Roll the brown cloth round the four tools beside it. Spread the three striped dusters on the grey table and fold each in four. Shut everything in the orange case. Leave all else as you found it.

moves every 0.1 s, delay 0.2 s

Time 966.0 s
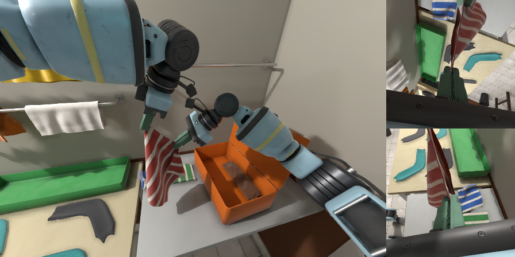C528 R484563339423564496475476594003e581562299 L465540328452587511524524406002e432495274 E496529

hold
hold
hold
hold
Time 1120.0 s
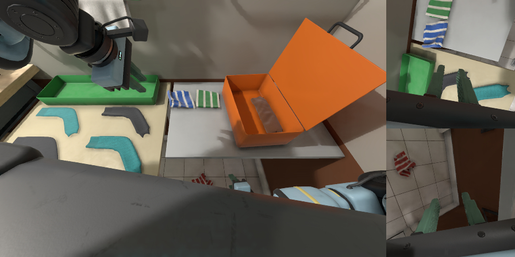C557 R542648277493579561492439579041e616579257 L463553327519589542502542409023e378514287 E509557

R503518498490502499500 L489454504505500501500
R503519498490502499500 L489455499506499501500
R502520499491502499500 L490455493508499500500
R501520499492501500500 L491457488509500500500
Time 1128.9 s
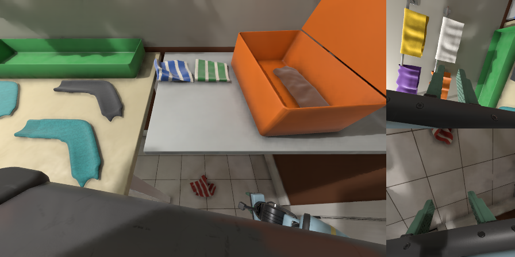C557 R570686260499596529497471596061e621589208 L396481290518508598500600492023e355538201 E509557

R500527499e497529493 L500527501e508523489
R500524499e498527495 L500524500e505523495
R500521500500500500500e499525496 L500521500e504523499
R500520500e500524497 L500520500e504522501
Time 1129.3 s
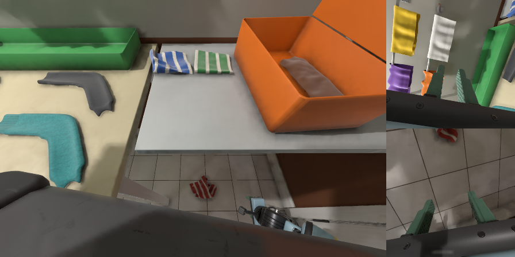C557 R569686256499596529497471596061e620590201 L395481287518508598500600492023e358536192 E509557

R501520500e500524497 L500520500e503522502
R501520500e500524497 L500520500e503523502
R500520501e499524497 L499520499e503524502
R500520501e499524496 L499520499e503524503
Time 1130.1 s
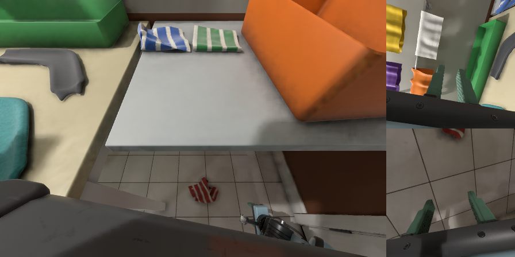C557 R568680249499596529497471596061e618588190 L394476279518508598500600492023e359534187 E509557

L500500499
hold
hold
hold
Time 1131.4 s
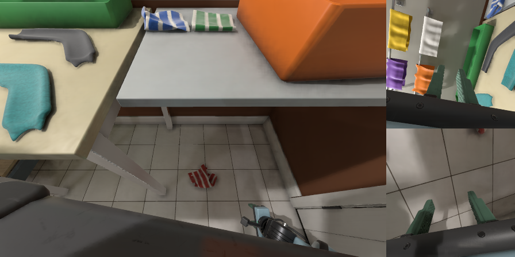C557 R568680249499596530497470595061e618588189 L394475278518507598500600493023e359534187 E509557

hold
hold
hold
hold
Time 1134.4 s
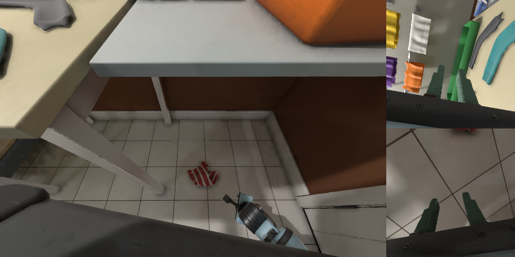C557 R553683265509596528533471590039e590606190 L393477273518507598500600493023e360538184 E509557

R465511519501513508500
R463514516502512511500
R462515514502511512500
R461515515502511512496
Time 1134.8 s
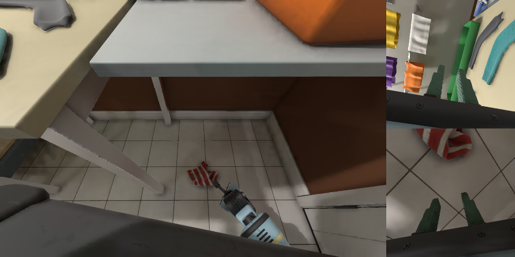C557 R539688274503596527553475581039e576611196 L393477273518507598500600493023e360538184 E509557

R461515515502511512500
R461515514502511512500
R461514515502511513500
R464513514502510512500e479499517
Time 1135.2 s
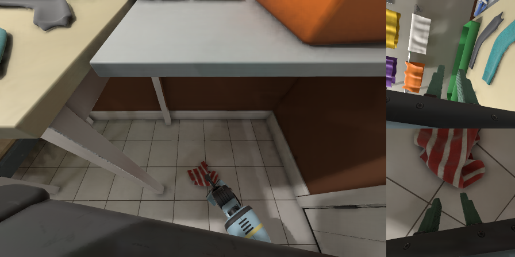C557 R523694281491595530570485570035e562613202 L393477273518507598500600493023e360538184 E509557

R478508509502506507500e494499515
R493502504501503502500e508499510
Re513500508
R494502503500502502497
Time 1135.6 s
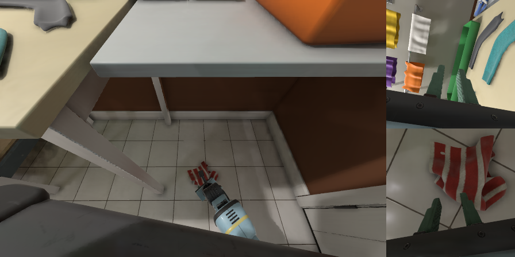C557 R513698285483593534578492562035e559613208 L393477273518507598500600493023e360538184 E509557

R481508507501505506500
R473509510501507508500e481498514
R478508509501506507500e486497514
R488504506501504504500e493498509
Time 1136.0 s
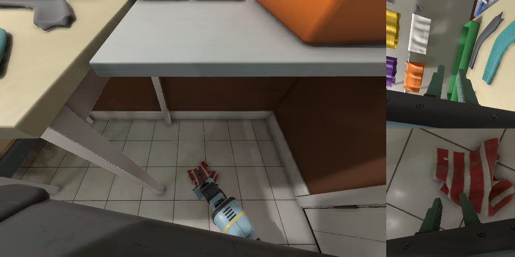C557 R506700287479591535582497557032e555612212 L393477273518507598500600493023e360538184 E509557

R495502502
hold
hold
hold
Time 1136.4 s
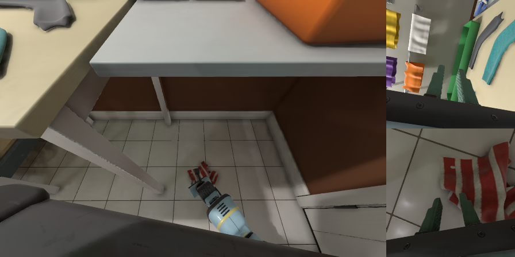C557 R503702289477590537584500554032e553612215 L393477273518507598500600493023e360538184 E509557

R500502501
R499505504500500501497
R497508508501500501500
R496511511501500501500
R496512511501500501500
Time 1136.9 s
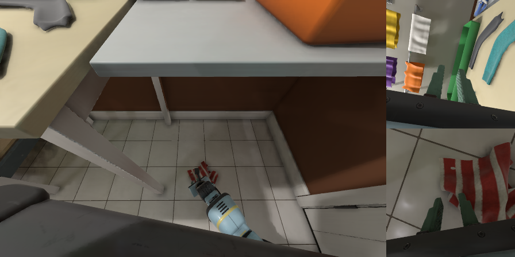C557 R502704291476590537584500554029e551611218 L393477273518507598500600493023e360538184 E509557

R496512511501499501497
R497509508
R498505506
hold
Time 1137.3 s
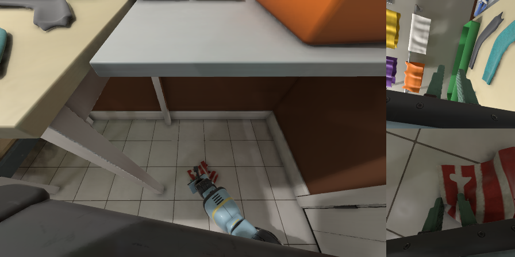C557 R501709296475589538584500555026e546608227 L393477273518507598500600493023e360538184 E509557

hold
hold
R500501500
R500503500
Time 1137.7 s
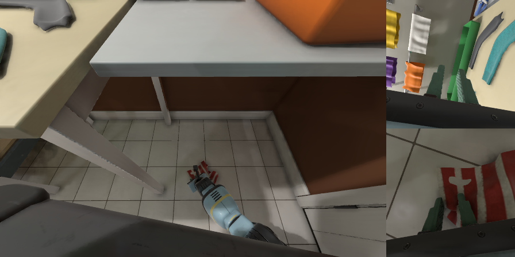C557 R501709296475589538584500555026e545607228 L393477273518507598500600493023e360538184 E509557

R499503500
R499504500
R500504500
R500503500
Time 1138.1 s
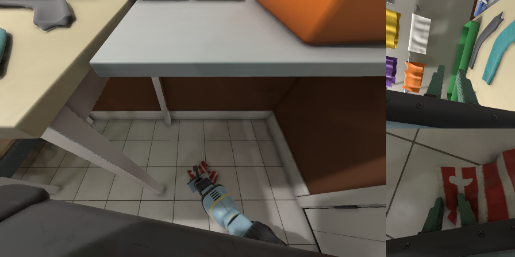C557 R501711296475589538584500555026e543606230 L393477273518507598500600493023e360538184 E509557

R500504499
R499504500501501501500
R499504500
R499504499500500500500
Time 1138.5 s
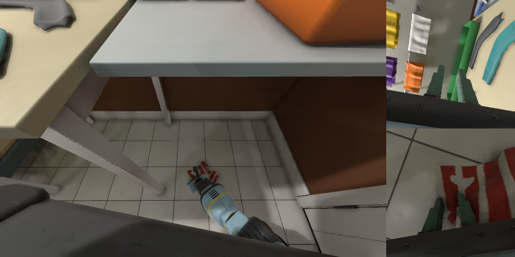C557 R501712296475588539584500554026e540604233 L393477273518507598500600493023e360538184 E509557

R500503499e487489515
R500500499e503503496
Re509507490
R501501498500500501500
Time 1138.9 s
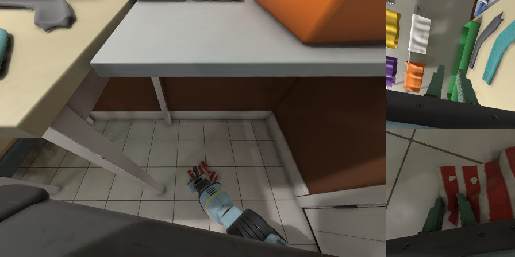C557 R500713297475588540584500554026e538603235 L393477273518507598500600493023e360538184 E509557

R500500500
hold
hold
hold
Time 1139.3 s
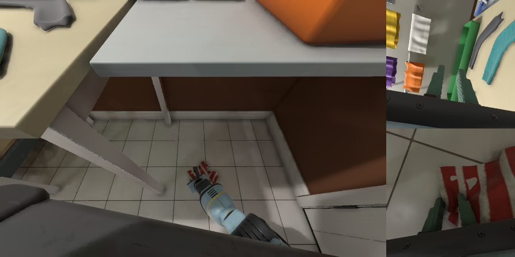C557 R500713296474588540584500554026e539604234 L393477273518507598500600493023e360538184 E509557

hold
R502501498
R505501493
R508501488
R510501485
R510502485
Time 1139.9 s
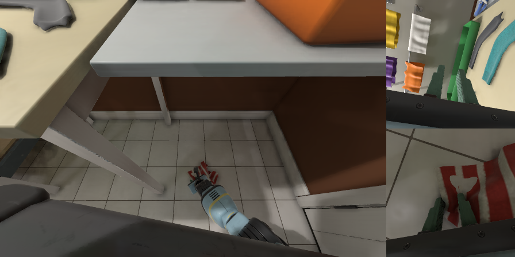C557 R502713294474588540584500554026e544607229 L393477273518507598500600493023e360538184 E509557

R509501485
R510501484
R510502485
R510502485
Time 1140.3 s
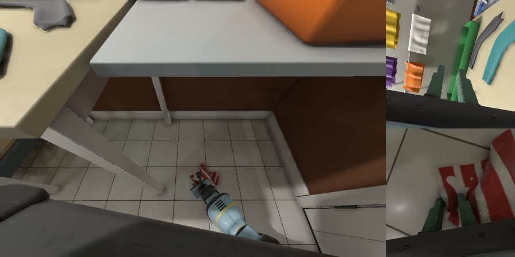C557 R506713287474588539584501554026e550611220 L393477273518507598500600493023e360538184 E509557

R510502484
R510502484
R510502484
R510501484500501499500
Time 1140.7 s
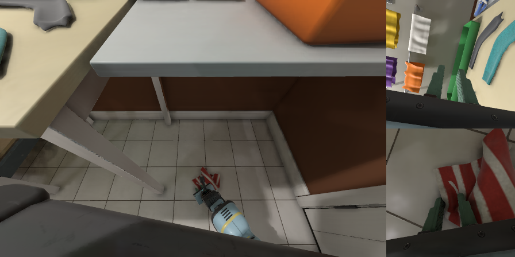C557 R509713281474588540584501554026e555612212 L393477273518507598500600493023e360538184 E509557

R509502484
R508502487
hold
hold
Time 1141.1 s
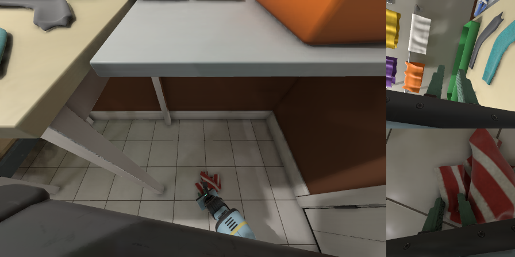C557 R513713275475588540584500554026e559613206 L393477273518507598500600493023e360538184 E509557

hold
R500499499
R501497499498499500503
R500494501498498499500
R499491502498498499500
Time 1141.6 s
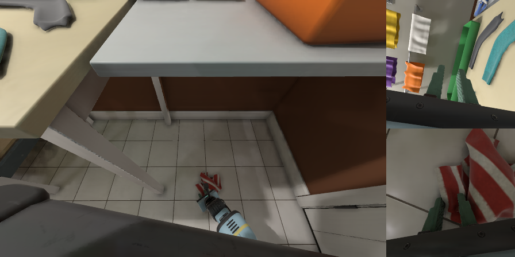C557 R513712275475588539584500554026e560613205 L393477273518507598500600493023e360538184 E509557

R498490502498498499500
R498491503497498498500
R494493506497497498500
R490496509496497498503
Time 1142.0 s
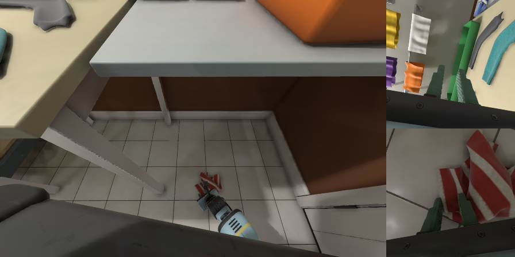C557 R513709275475590536583500556029e562613205 L393477273518507598500600493023e360538184 E509557

R489498510496497497500
R489499510496497497500
R490501508496497497500
R492503507497497498500
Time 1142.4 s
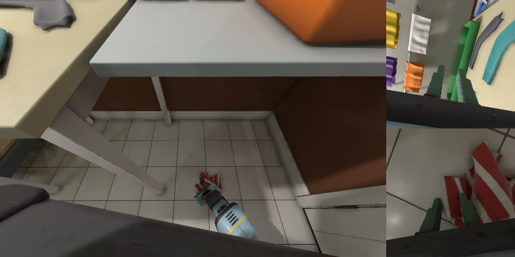C557 R509707279477593530580500560032e558612212 L393477273518507598500600493023e360538184 E509557

R495505504
R498507502499500500500
R499508500
R500508500
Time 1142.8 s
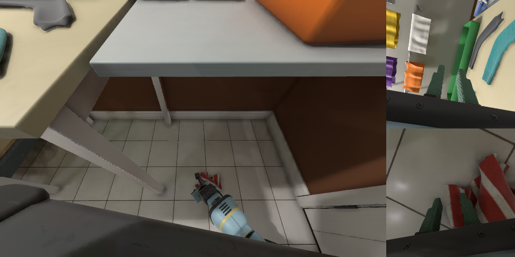C557 R506709281479594526578500562032e554611217 L393477273518507598500600493023e360538184 E509557

R500506500
R500504499
hold
hold
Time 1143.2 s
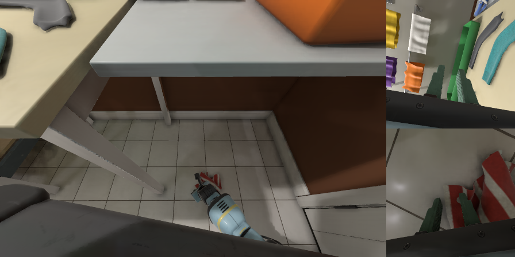C557 R506712282479594525578501562032e552611219 L393477273518507598500600493023e360538184 E509557

hold
R500500501
R500499503
R499498506
R500498507501499499497
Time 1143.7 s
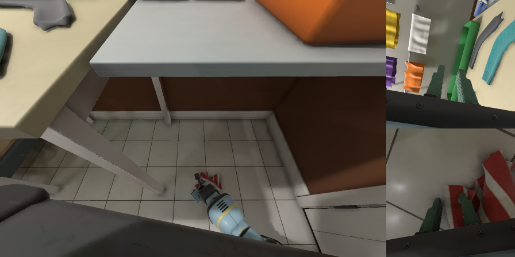C557 R506712282479594525578501562032e551611220 L393477273518507598500600493023e360538184 E509557

R501498507
R502499506500500500500
R501501505
R501503503
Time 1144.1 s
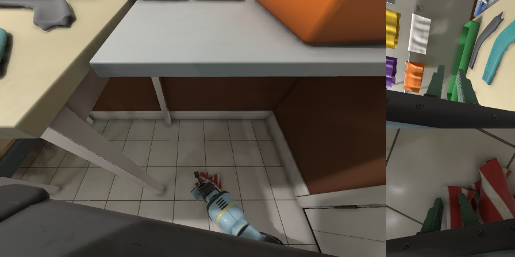C557 R507712285480594526578500563029e551610222 L393477273518507598500600493023e360538184 E509557

R501503501
R501502500
R500501500
R500501500
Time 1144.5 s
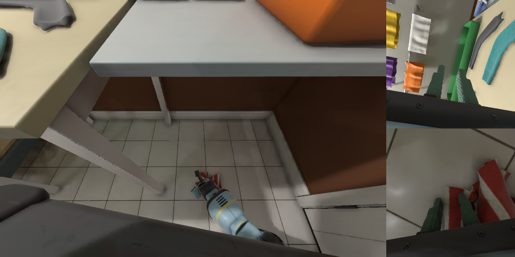C557 R507713286479594526578500562029e550610223 L393477273518507598500600493023e360538184 E509557

hold
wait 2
R500501500
R500502500
R500502500
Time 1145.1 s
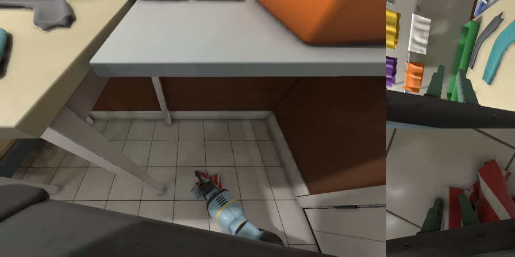C557 R507713286479594526578500562029e550609224 L393477273518507598500600493023e360538184 E509557

R500503499500500500492
hold
hold
hold
R500502500
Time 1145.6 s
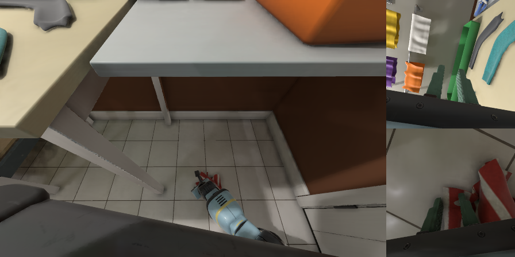C557 R507713286479594526578500563027e549609224 L393477273518507598500600493023e360538184 E509557

hold
R501502500500500500496
hold
R501502499500500500493
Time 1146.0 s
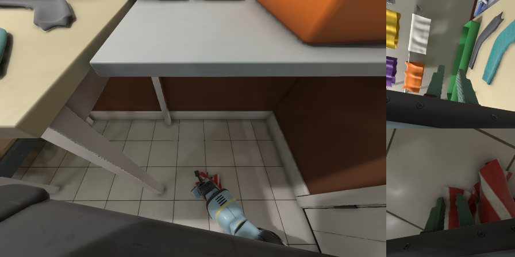C557 R507713286479594526578500563018e549609225 L393477273518507598500600493023e360538184 E509557

hold
R500502499500500500497
hold
R500502499500500500497
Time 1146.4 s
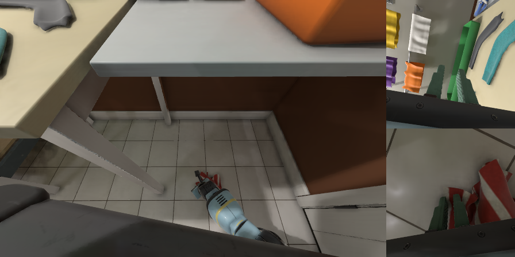C557 R507713286479594526578500563008e549609224 L393477273518507598500600493023e360538184 E509557

hold
hold
hold
hold
R500503499
hold
R500502499
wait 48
R500498499500500500506
R501495499500500500515
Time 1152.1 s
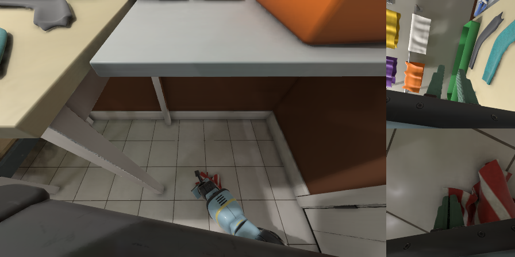C557 R507713286479594526578500563001e549609225 L393477273518507598500600493023e360538184 E509557

R501492500
R501489500500501499510
R502489497
R505491494499500499508
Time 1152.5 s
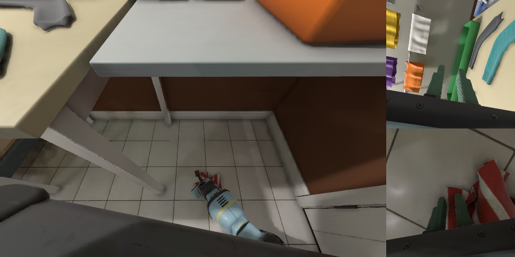C557 R507711286479594526578500563023e552610221 L393477273518507598500600493023e360538184 E509557

R507494492498500499500
R507495491498500499504
R507497492
R505498495499500499500
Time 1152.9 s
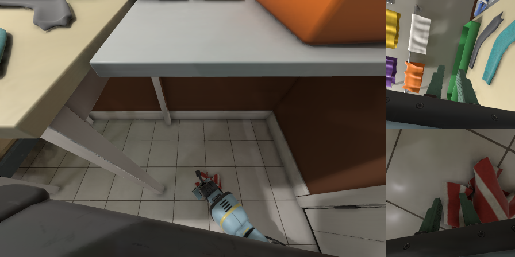C557 R509707283481595524578500562037e556612216 L393477273518507598500600493023e360538184 E509557

R503499497
hold
hold
hold
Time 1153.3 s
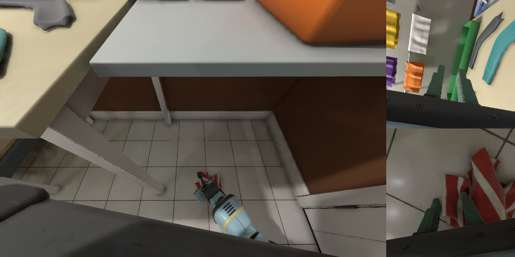C557 R511706280482596523578500562037e558612215 L393477273518507598500600493023e360538184 E509557

R499501501499501499500
R498501503498502498496
R497502505496503497500
R497503506494505496496
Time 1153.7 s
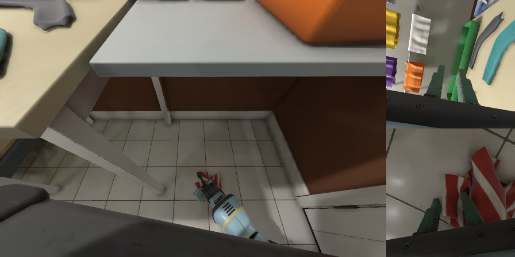C557 R510706281484596522579500561033e556612216 L393477273518507598500600493023e360538184 E509557

R495504507493506496500
R495504507492506495500
R496504507493505495500
R496504506494505496500
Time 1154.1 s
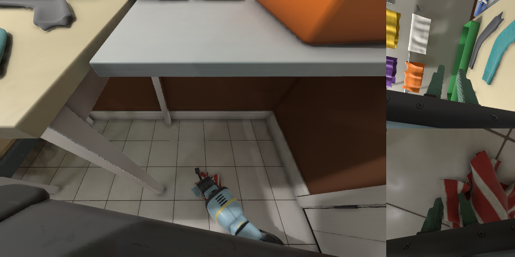C557 R509708284491599513584500554029e548609225 L393477273518507598500600493023e360538184 E509557

R497505503496503498500
R498506502498501499497
R500507500
R499506500
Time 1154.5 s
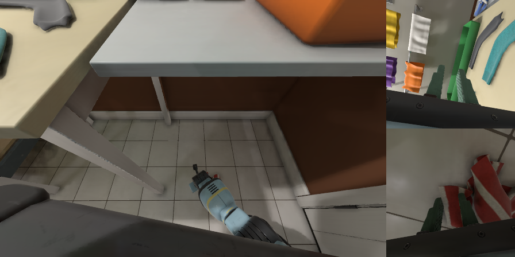C557 R508711286495600507586500550026e541604234 L393477273518507598500600493023e360538184 E509557

R500504499
R500502499
R500502500
hold
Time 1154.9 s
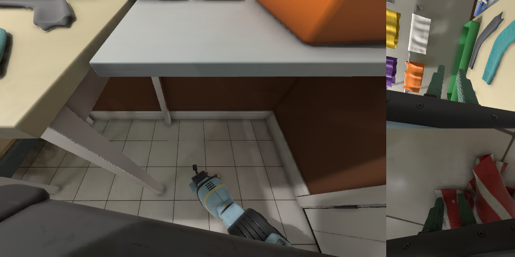C557 R508713286496600507587500550026e538602237 L393477273518507598500600493023e360538184 E509557

R500500500
hold
hold
hold
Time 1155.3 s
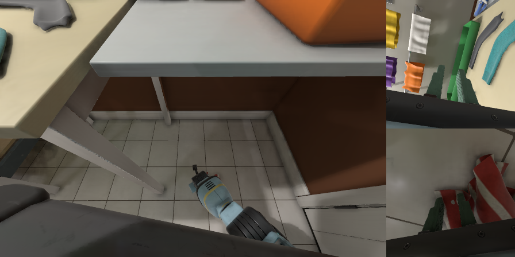C557 R508713286496600507587500550026e537601238 L393477273518507598500600493023e360538184 E509557

R500501500
R500502500
hold
hold
hold
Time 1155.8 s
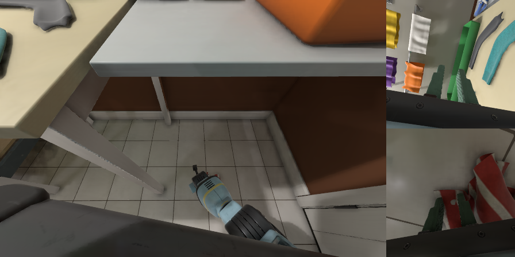C557 R508714286496600507587500550026e536600240 L393477273518507598500600493023e360538184 E509557

R500501500
R501501501
hold
Re495495506
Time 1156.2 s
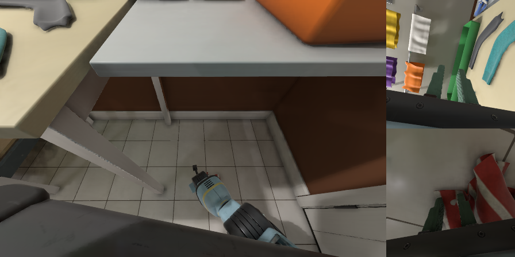C557 R508714287496600507587500550026e535599241 L393477273518507598500600493023e360538184 E509557

hold
R500499501
R501500501500501499500
R501500501
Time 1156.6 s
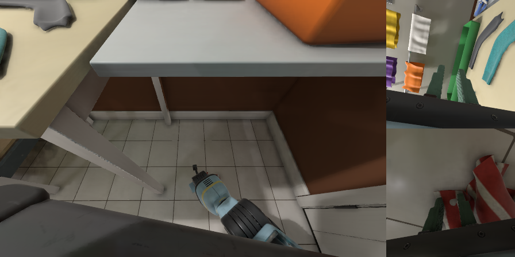C557 R508714287496600507587500550026e534597243 L393477273518507598500600493023e360538184 E509557

R501500501
R501500501
R500500502
R500500501501500500500
